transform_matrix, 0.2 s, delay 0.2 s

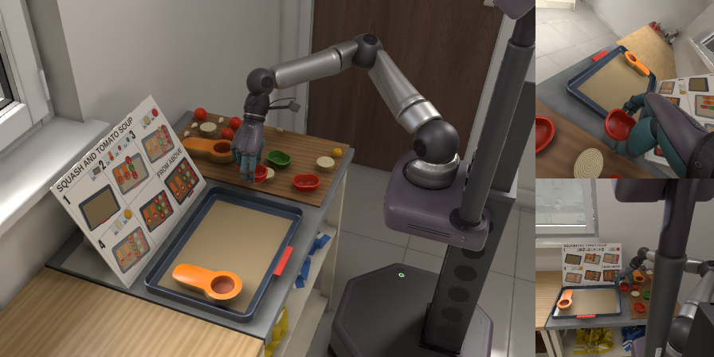R 505 174 94, -1 0 -100, -6 100 0, 52, tips 15 12 125, 23 79 125, 6 78 125, -10 41 59, -22 41 54. Base. Camera 33 1331 1080, 27 -73 -63, -93 -36 1
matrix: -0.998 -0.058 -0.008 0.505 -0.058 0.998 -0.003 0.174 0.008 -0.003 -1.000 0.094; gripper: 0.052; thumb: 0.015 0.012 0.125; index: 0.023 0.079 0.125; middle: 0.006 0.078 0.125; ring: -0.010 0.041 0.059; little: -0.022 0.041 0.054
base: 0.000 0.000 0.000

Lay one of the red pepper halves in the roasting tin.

matrix: -1.000 -0.015 0.004 0.549 -0.015 1.000 0.001 0.297 -0.004 0.001 -1.000 0.092; gripper: 0.037; thumb: 0.015 0.018 0.124; index: 0.023 0.076 0.125; middle: 0.006 0.076 0.125; little: -0.021 0.041 0.054
